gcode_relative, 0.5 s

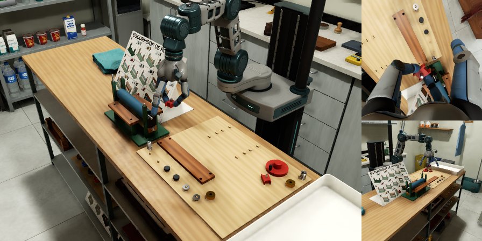R 609 101 228, 9 2 -100, 33 -94 1, 19, tips 0 -19 156, 98 0 155, 0 19 156, -98 0 156. Base. Camera 1209 986 875, -48 -67 -56, -81 59 0

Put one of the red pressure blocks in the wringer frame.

G91 G1 X9.3 Y-137.3 Z4.1 A-0.6 B-1.0 C-7.3 S4.0
